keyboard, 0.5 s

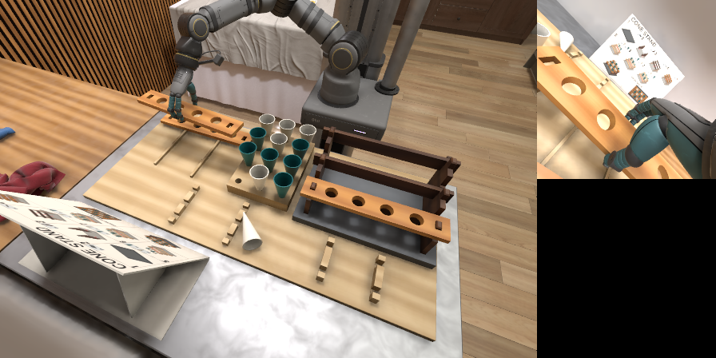R -232 471 650, 0 100 0, -47 0 -88, 55, tips 13 4 105, 17 71 105, 3 72 105. Base. Camera 636, 1 77 64, 100 -1 0

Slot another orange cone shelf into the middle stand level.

> d92 r51 s42 q1 x15
